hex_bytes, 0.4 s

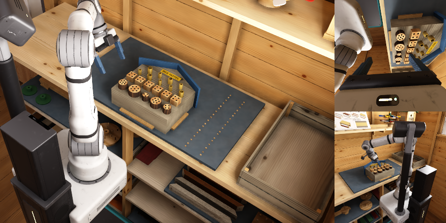R -133 923 1146, 38 89 -26, 56 1 83, 106. Base. Camera 2049, 6 71 70, 100 -9 0

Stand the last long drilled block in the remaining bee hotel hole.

8057E3804800820807000800800800
